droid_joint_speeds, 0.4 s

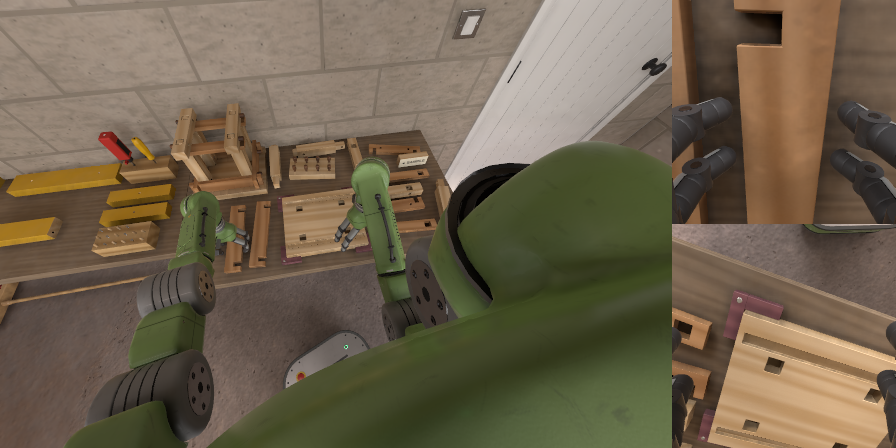R joints 17 -43 71 86 62 -150 -45, 361 -285 172, 0 0 -100, 0 100 0, 126, tips 18 -74 147, 18 74 147, -18 74 147, -18 -74 147. L joints -11 33 25 16 26 -89 -76, 610 90 23, 0 0 -100, 39 92 0, 67, tips 18 42 147, 18 -41 147, -18 -41 147, -18 41 147. Torso joints 803. Base. Head -31 59. Camera 92 -35 833, 43 -26 -86, -51 -86 0

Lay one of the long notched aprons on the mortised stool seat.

[0.00, 0.00, 0.00, 0.00, 0.00, 0.00, 0.00, 0.00, 0.000, 0.000, 0.000, 0.000, 0.000, 0.000, 0.000, 0.000, 0.000, 0.000, 0.000, 0.000, 0.00, 0.06, -0.10, -0.02, -0.03, 0.07, -0.03, 0.65, 0.000, -0.025, -0.001, 0.000, 0.031, -0.004, 0.000, 0.030, -0.004, 0.000, -0.031, -0.004, 0.000, 0.000, 0.000, 0.000, 0.00, 0.00]
